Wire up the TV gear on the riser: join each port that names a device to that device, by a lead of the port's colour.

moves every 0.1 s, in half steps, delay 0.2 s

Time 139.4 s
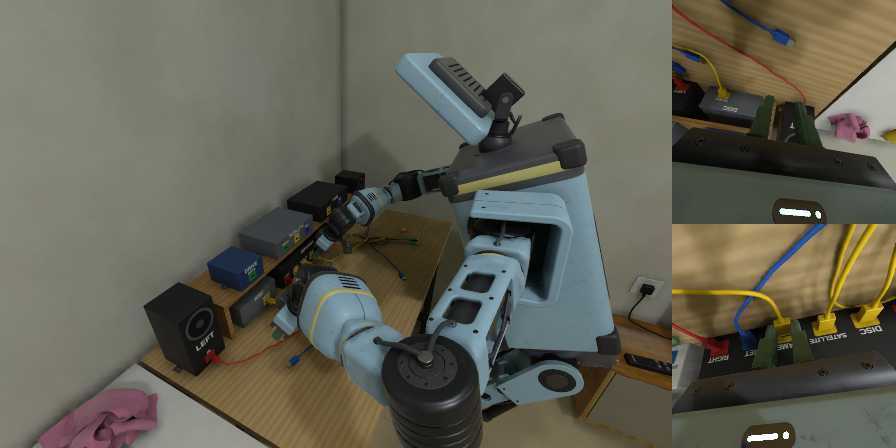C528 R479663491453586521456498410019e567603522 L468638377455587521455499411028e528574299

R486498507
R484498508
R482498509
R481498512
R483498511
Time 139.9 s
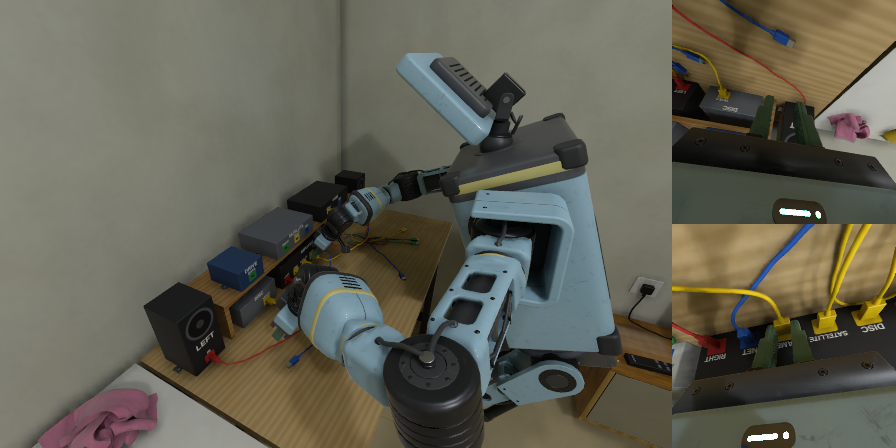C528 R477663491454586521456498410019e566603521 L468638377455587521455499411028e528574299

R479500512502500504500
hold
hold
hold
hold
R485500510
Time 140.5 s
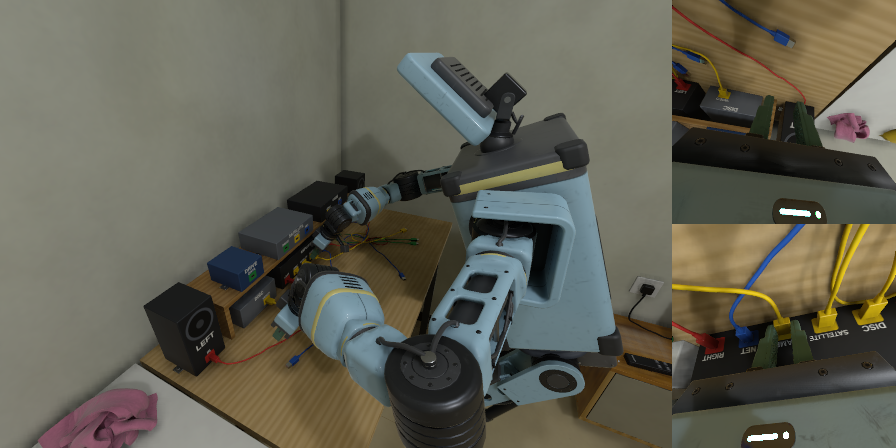C528 R477663491455587521457499410019e566603520 L468638377455587521455499411028e528574299

R492500506
R496500502
R502500499e501496506
R504500498
hold
hold
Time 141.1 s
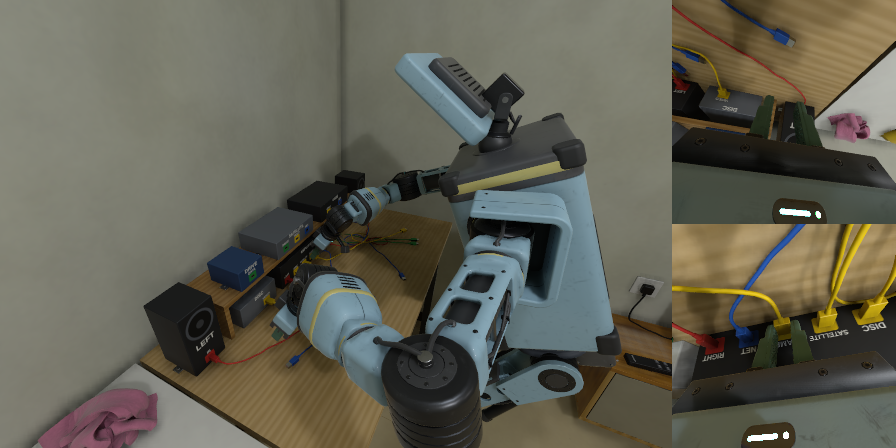C528 R477663491453586521457498410019e566603522 L467638377455587521455499411028e528574299

R504500498500500500516 L506500513
R504498498 L512500528
R509490496 L521498552
R515480495 L529498573e452500537
R530464488 L533500584e441498552
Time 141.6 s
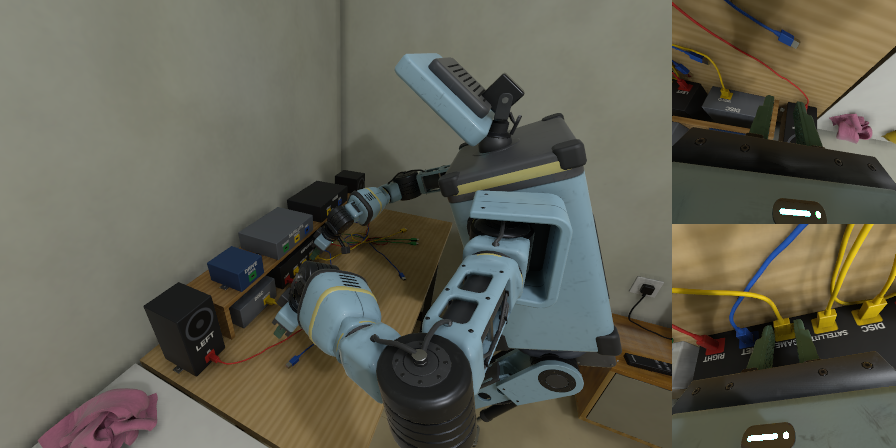C528 R477663491452585521457498410034e566603522 L469639380455587521455499411028e526574300

R546452480 L533498584
R563454469501500497500 L530500570
R576462460 L523500555
R583470456e514496520 L514500538
R586480457499502498500e512500516 L509498522
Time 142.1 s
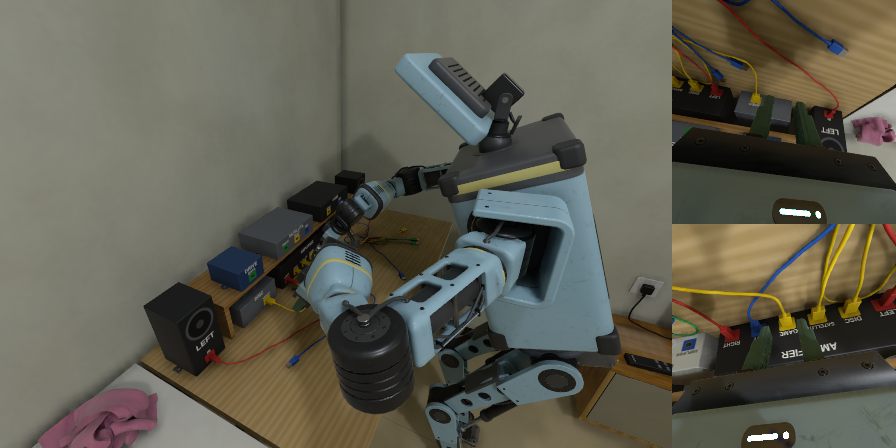C528 R487653486453586521457499410035e569600528 L477638400455587521455499410028e512575313

R581488460e509506509 L504498512
R573494463498500496500e506510504 L502500504
R561496470e504508500
R548498476
R532498484
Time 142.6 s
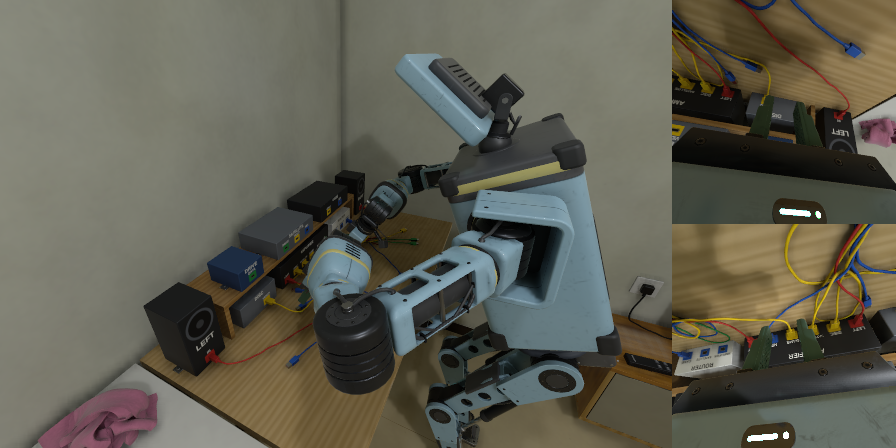C528 R509648476454586521456498410035e572601531 L479638406455587522455499410028e508576319

R520498490
R509498496
hold
hold
hold
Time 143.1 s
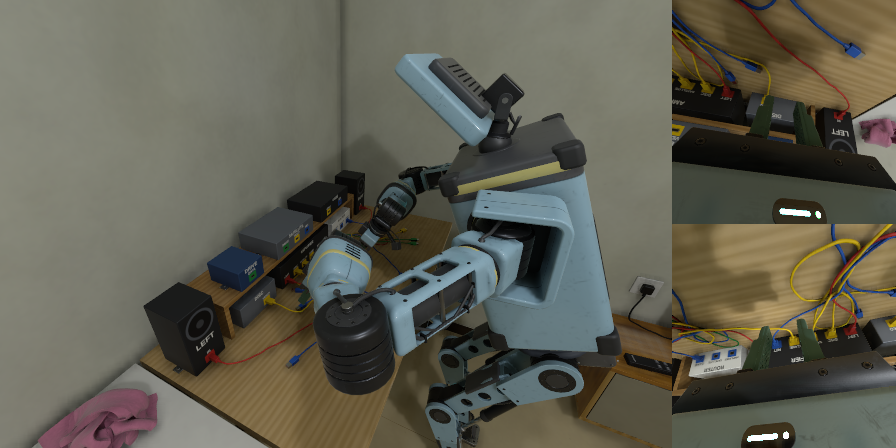C528 R517647472455587521456499410035e573602531 L479638406455587522455499411028e508576319

B500501500
B500504500
B500508500
B500511500
B500515500
B499519500
B499523500
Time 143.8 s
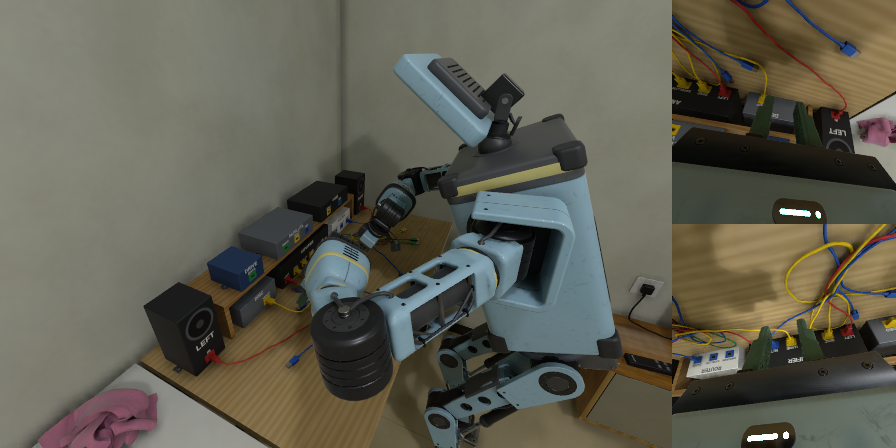C528 R516647469455587521456499410035e572602529 L478638404455587522455499410028e507576316

B499526500
B499529499
B499531499
B499533500
B499535500
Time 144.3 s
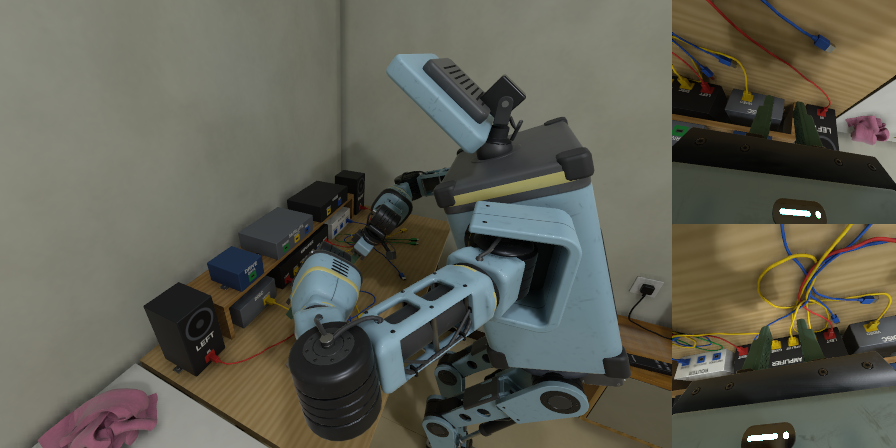C528 R511647457455587521456499410035e567602517 L473638392455587522455499411028e502576304

B499536499
B499537499
B499538500
B498538500
B498538499
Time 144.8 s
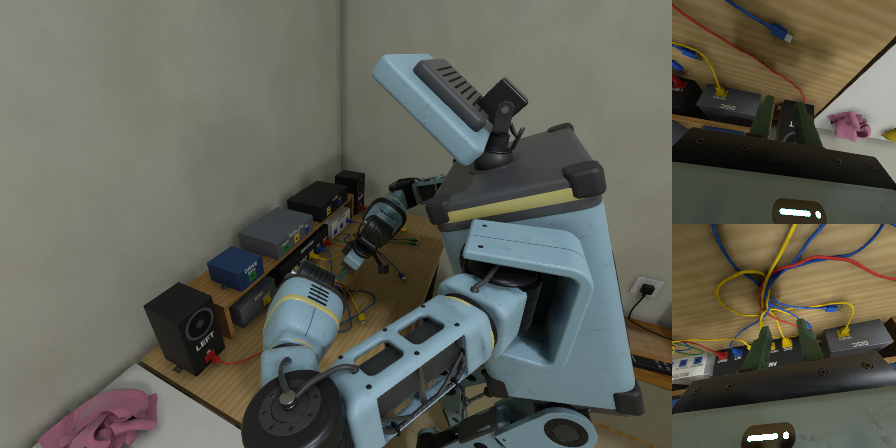C528 R503647440455587521456499410035e559602499 L464638375455587522455499411028e493576287

B499537499
B499536500
B499534500
B499532499
B499530499
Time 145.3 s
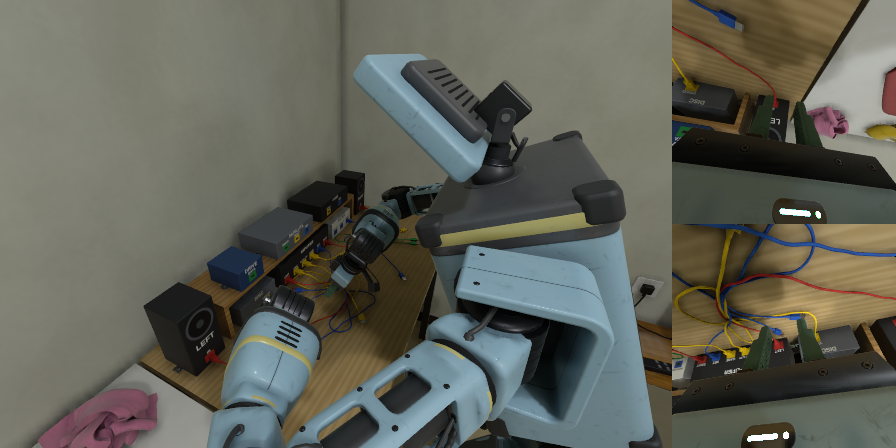C528 R494647421455587521456499410035e550602481 L456638356455587522455499411028e485576268

B499528500
B499525500
B499521500
B499517500
B500514500
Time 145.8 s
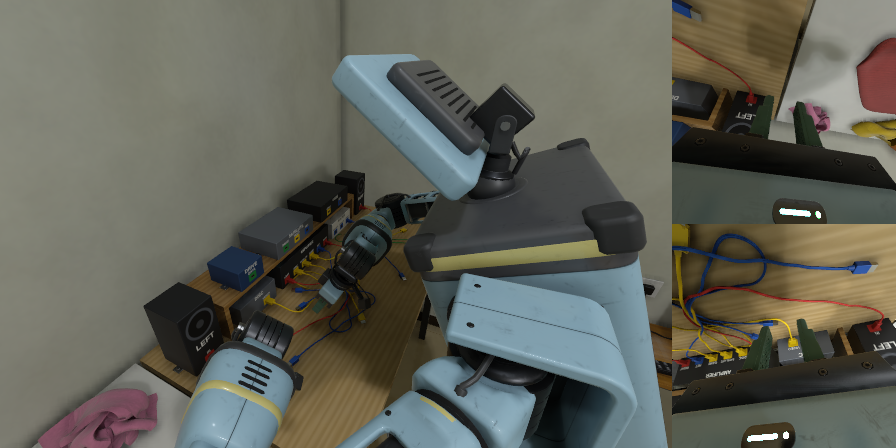C528 R488647407455587521456499410035e544602466 L449638342455587522455499411028e478576254

B500510500
B500506500
hold
hold
hold
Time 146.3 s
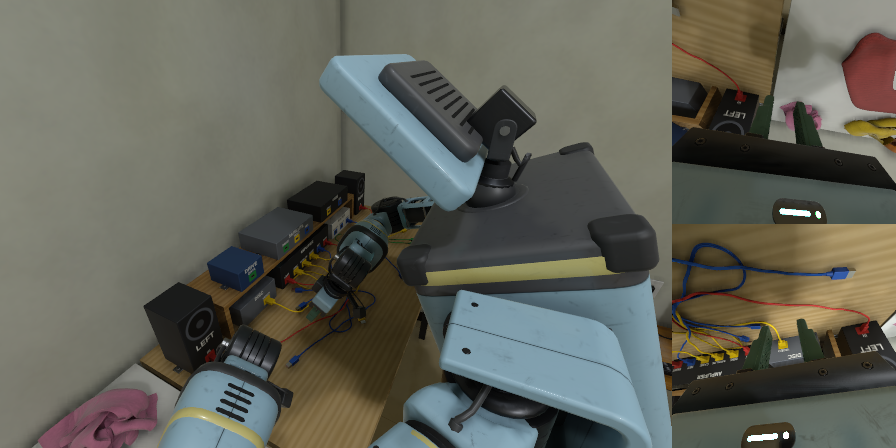C528 R485647401455587521456499410035e541602460 L446638335455587522455499411028e475576248

hold
hold
R495502491500490500494
R489506483500478500500
R484510472500460500500
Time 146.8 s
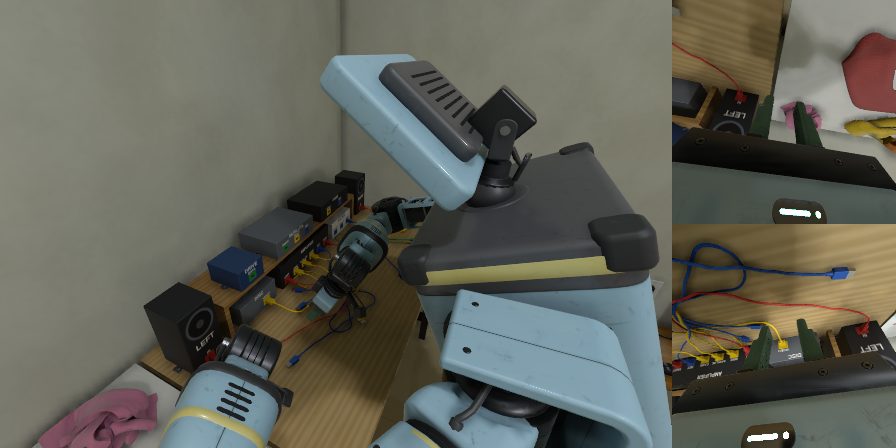C528 R485647401455587521456499410035e541602460 L446638336455587522455499411028e475576248

R480512465500442500500
R477514464500432500500e508480521
R478514466500426500500e508476521
R480514465500424500500e506478517
R483514466500424500500e501478511
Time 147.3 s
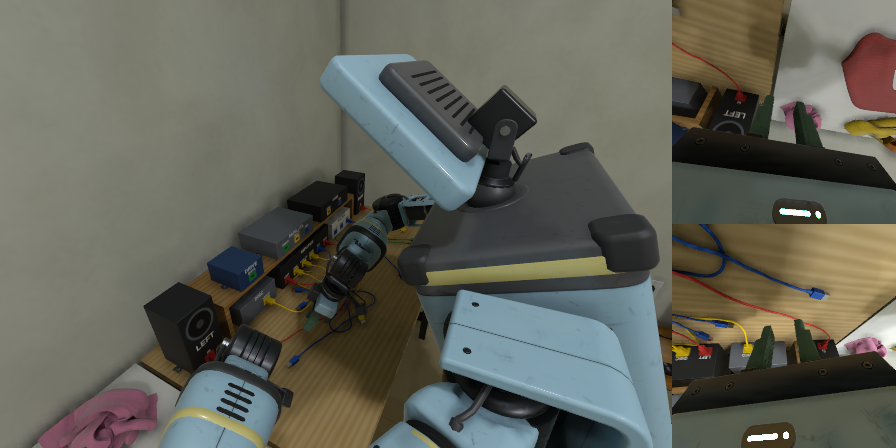C528 R480650393450587501497499400029e542600462 L446638336455587522455499411028e475576248

R483516466500428500500e493478504
R483518466498432501500
R483520466500442500500
R484522472500456500500
R491522482500476500500
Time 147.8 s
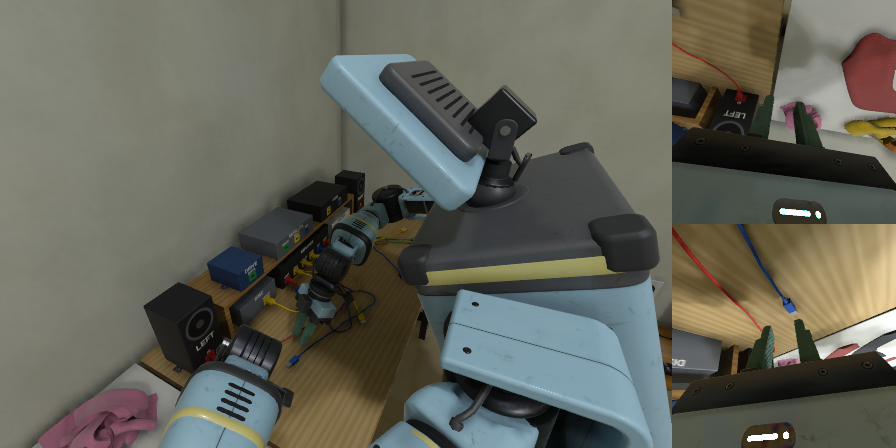C528 R476654384460586469560499420029e541594464 L446638336455587522455499411028e475576248

R498520492500492500500
R501510497500498500500
hold
hold
hold
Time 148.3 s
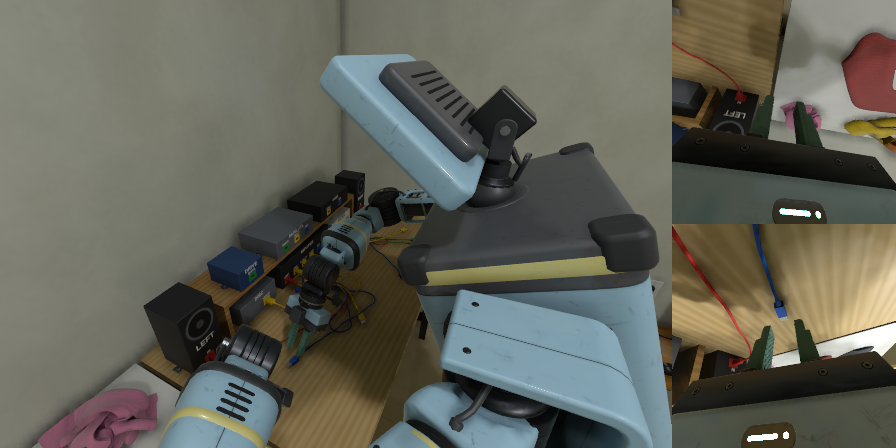C528 R473659380467586461576499435029e538596461 L446638336455587522455499411028e475576248

hold
R501500502
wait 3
R500510500
R499522498500498500500
R500528496
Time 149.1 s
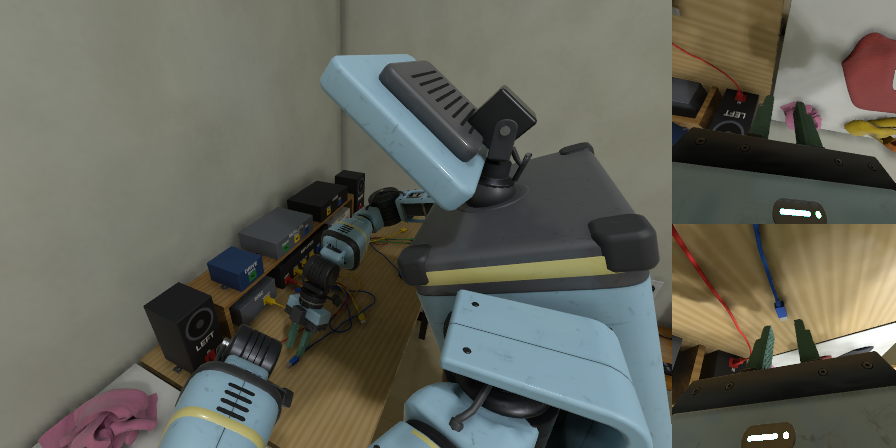C528 R473659380467586461576499435029e538596461 L446638336455587522455499411028e475576248

R498530496500498500500
R499528498
R500522500
R502512499
R500508500e498496501
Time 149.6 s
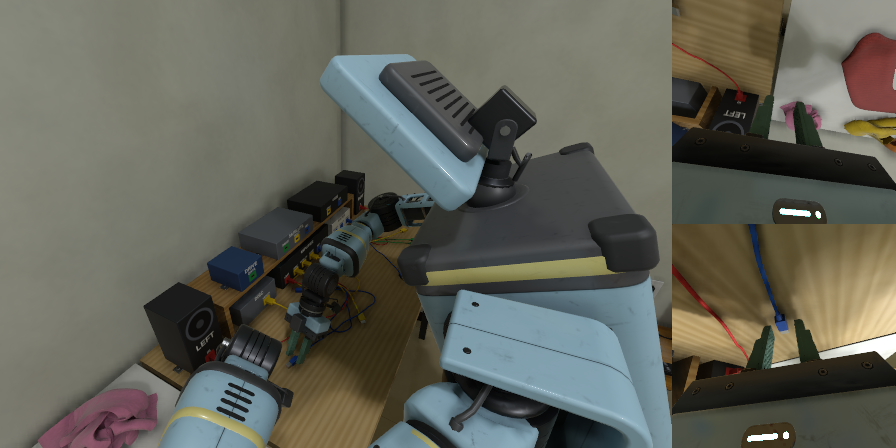C528 R473666379468586460577499436029e538599459 L446638336455587522455499411028e475576248

hold
hold
hold
R501500502500500500471
hold
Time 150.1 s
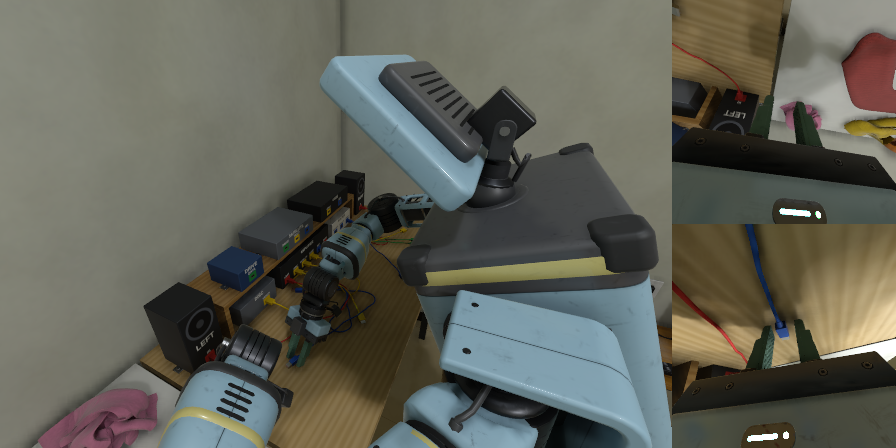C528 R473668379468586460577499436029e538600459 L446638336455587522455499411028e475576248

R500500500
hold
hold
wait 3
R501486502
R502470508
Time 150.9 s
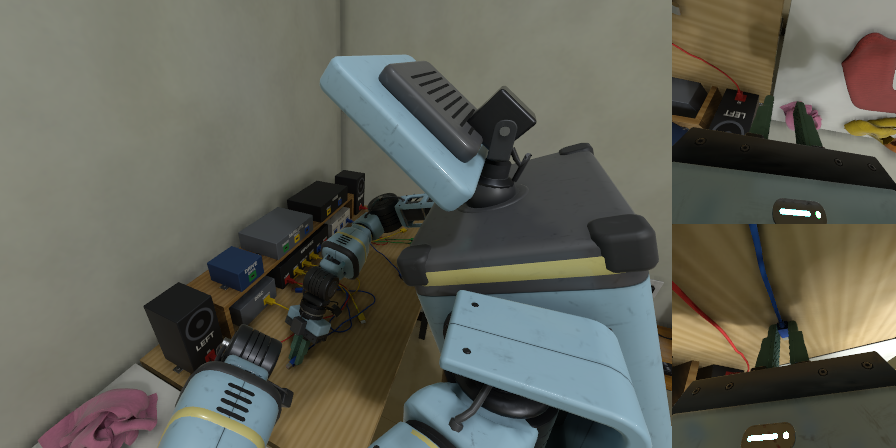C528 R473668379468586460577499436013e538600459 L446638336455587522455499411028e475576248

R508454529500504500500
R519448555500510500500
R528462582500514500500
R532482598500518500500e566480565
R534494604500522500500e574484561
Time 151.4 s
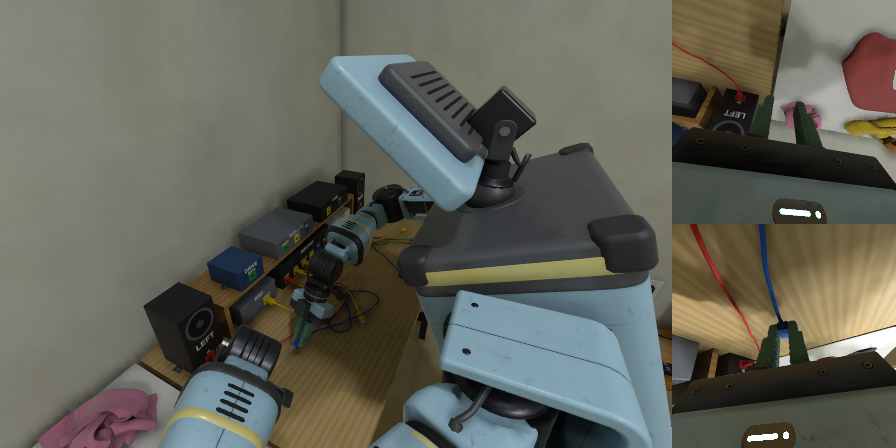C528 R476658388465586462573500432013e542595465 L446638336455587522455499411028e475576248

R535498605500524500500e578486557
R535500605500526500500e582490551
R535498605500528500500e582490543
R535498605500530500500e582488537
R535502605500532500500e582488533
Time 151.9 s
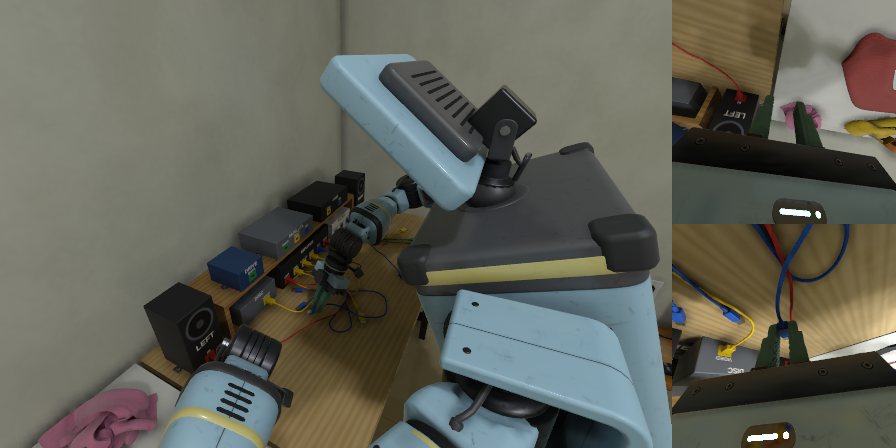C528 R485656417458586471556500417013e562591481 L446638336455587522455499411028e475576248

R535500605500532500500e581488526
R535498605500532500500e578486521
R536498607500534500500e575484516
R536500607500534500500e571484511
R534500608500534500500
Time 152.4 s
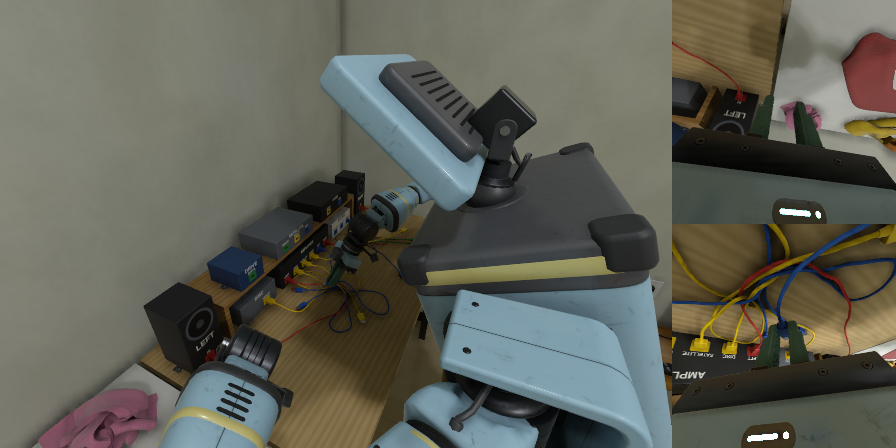C528 R495656446451586484529499404013e585587490 L446638336455587522455499411028e475576248

R534500608500534500500
R536498607500534500500
R536500607500532500500
R537498609500532500500
R536498607500530500500
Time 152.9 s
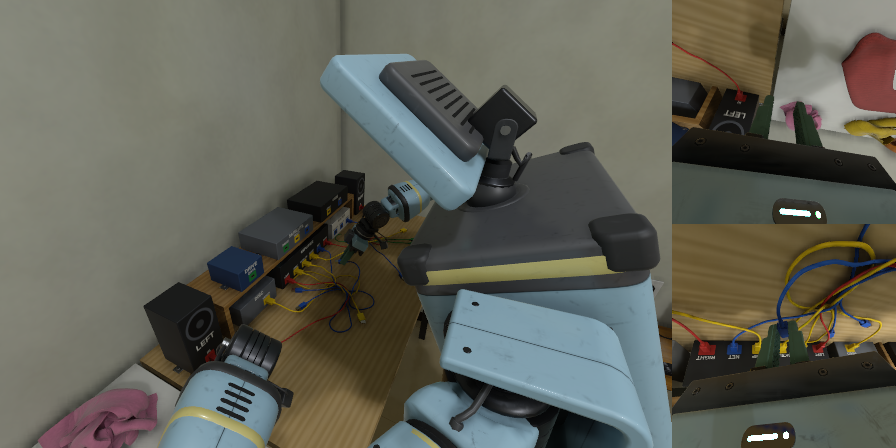C528 R504656475449586500497499400013e603584492 L446638336455587522455499411028e475576248

R536500607502530499500
R534502606502528499500e520486499
R530504608500524500500
R523506607500522500500
R509516603500520500500
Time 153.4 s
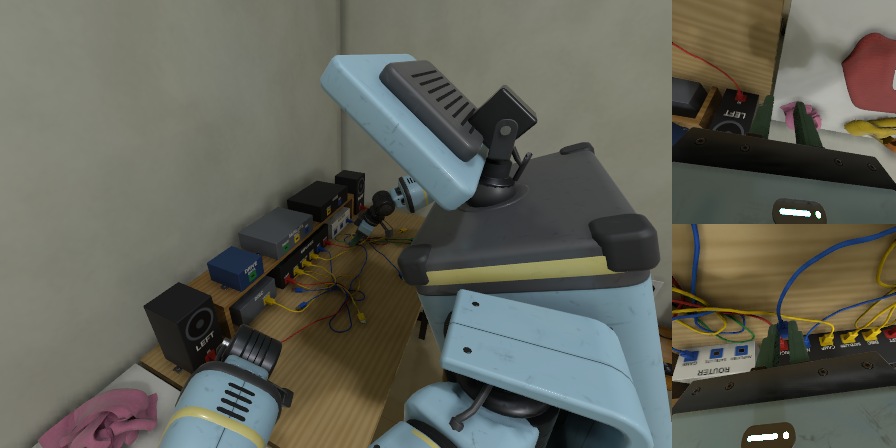C528 R514656505451586515470499405013e612580491 L446638336455587522455499411028e475576248

R491524592500516500500
R473526570502512499500
R462524544
R467518523501502502500
R479512513
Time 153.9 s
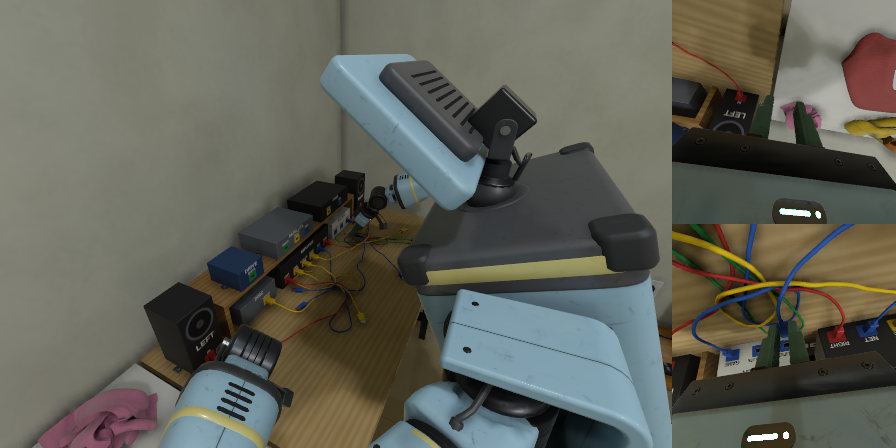C528 R512661529454586522456499410013e606583491 L446638336455587522455499411028e475576248

R489504505
hold
R499500498
hold
hold
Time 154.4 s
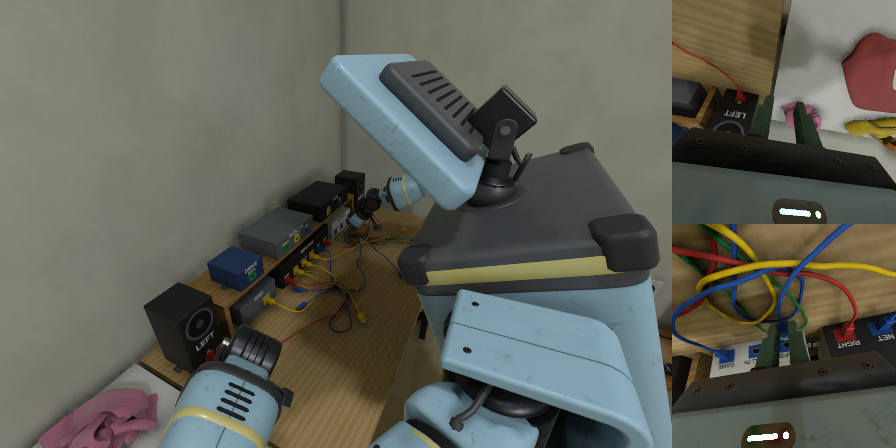C528 R508664531453586522456499410013e599586491 L446638336455587522455499411028e475576248

R494500505
R489500510
R487500509
R488500511
R489500510
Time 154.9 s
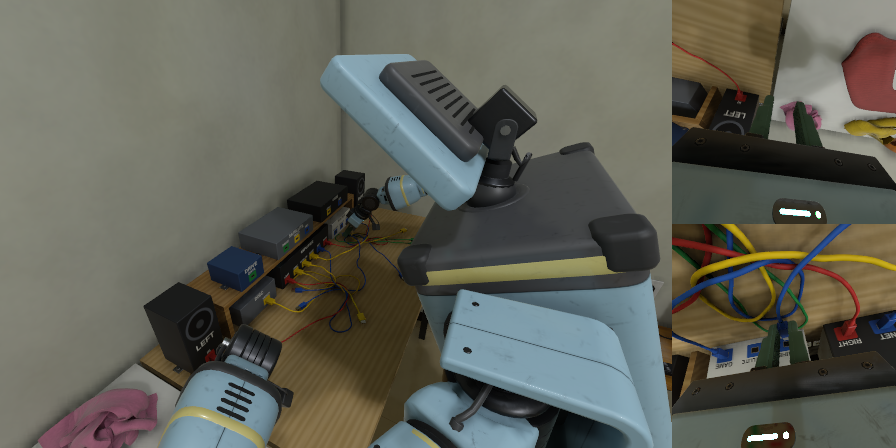C528 R506664533453586522456499410013e598586491 L446638336455587522455499411028e475576248

R491502509
R490500507e487496500
R489500505
R490498503
R491500505
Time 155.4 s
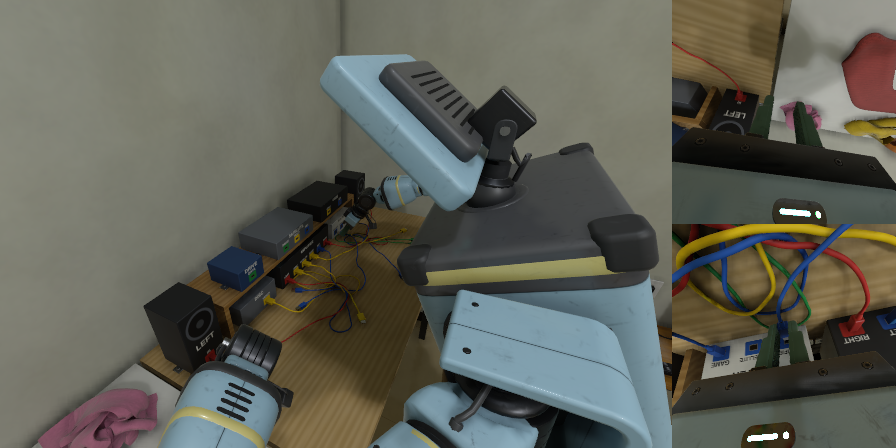C528 R503664535453586522456499410013e594587491 L446638336455587522455499411028e475576248

R491500505
R491500505
R489500505
R488500504
R487500505
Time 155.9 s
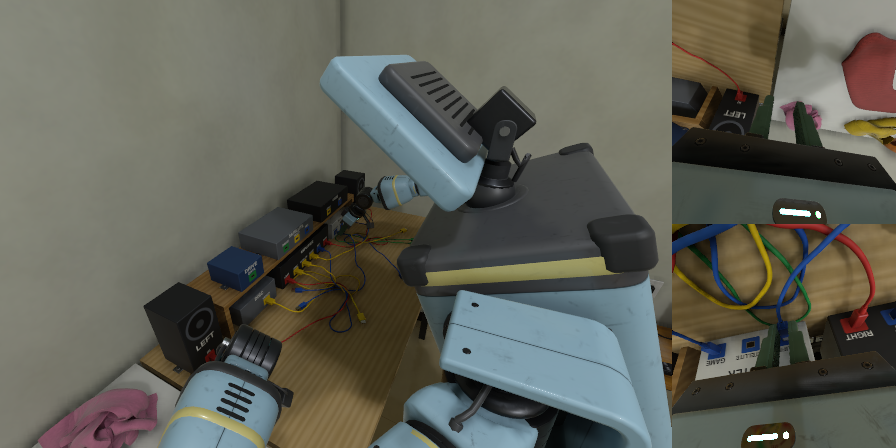C528 R501664536453586522456499410013e591587491 L446638336455587522455499411028e475576248

R487500505
R485500505
R481500507
R479500508
R479500508
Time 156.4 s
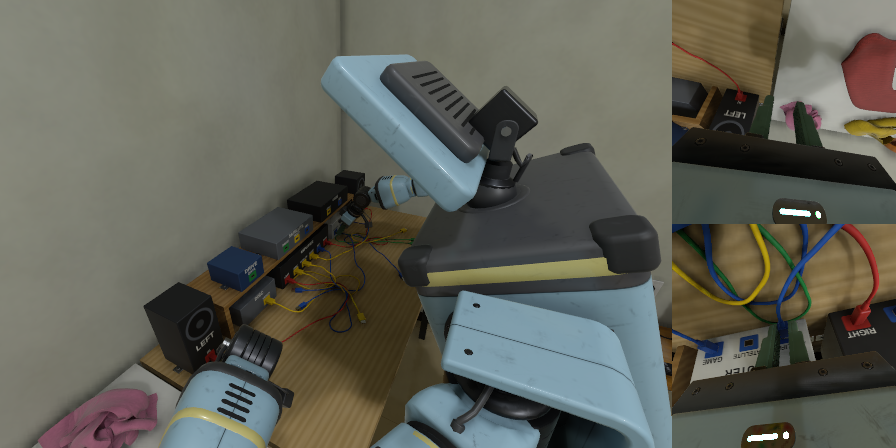C528 R500664537454586522456499410013e588588490 L447638336455587522455499411028e475576248

hold
hold
hold
hold
R488500504
R494500501
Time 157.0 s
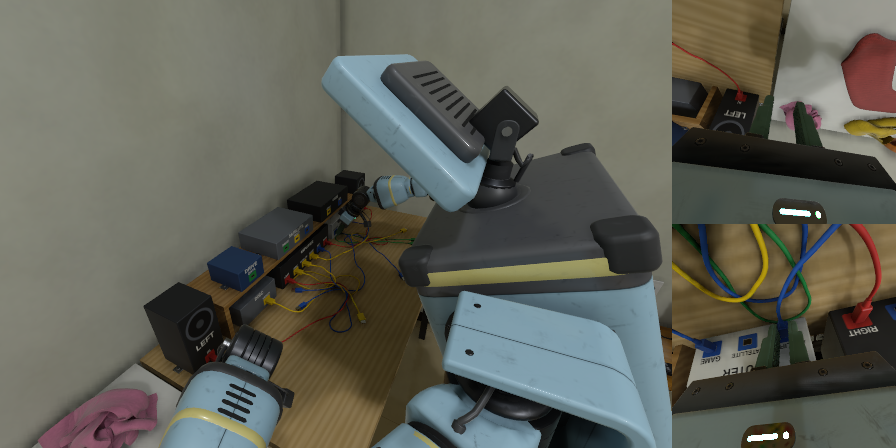C528 R499664537455586521456499410013e586589490 L447638335455587522455499411028e475576248

R497500499
R501500497
R503500496
hold
hold
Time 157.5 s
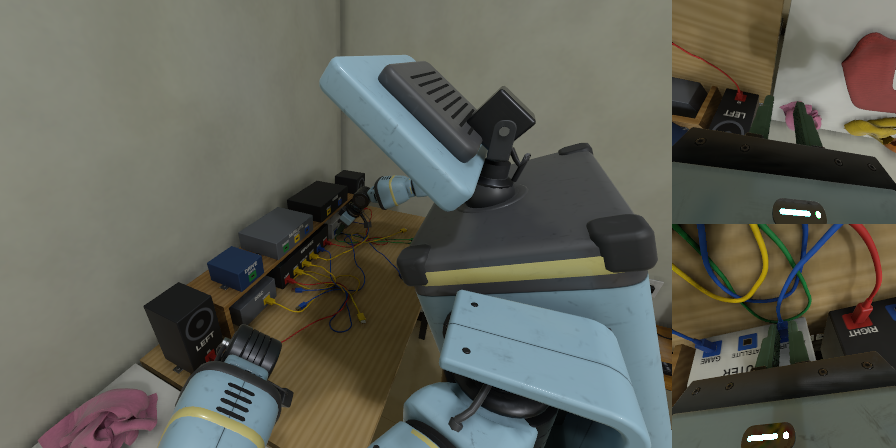C528 R499664537454586522456499410013e588588490 L446638336455587522455499411028e475576248

R500498500500500500500
hold
hold
hold
R500500500
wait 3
R500500500500500500516
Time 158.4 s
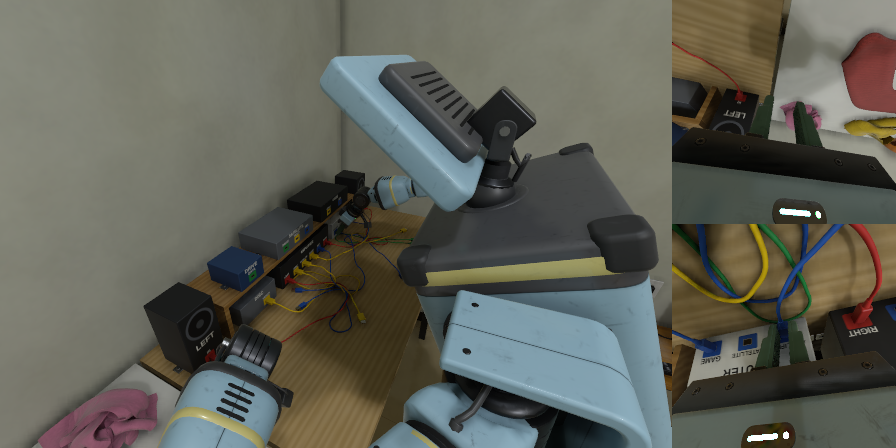C528 R499664537453586522455499410013e588589490 L446638336455587522455499411028e475576248

hold
hold
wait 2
R505494497
R513484491
R523466479500498500500
